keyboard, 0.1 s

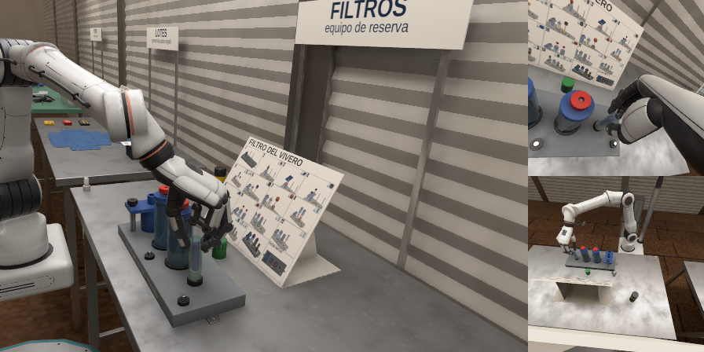R -107 374 724, -1 100 2, 98 0 22, 19, tips 21 44 176, 34 84 178, 9 84 178, -14 61 79, -31 59 72. Base. Camera 507, 3 29 96, 100 -9 0

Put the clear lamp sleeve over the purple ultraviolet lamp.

> a1 x15
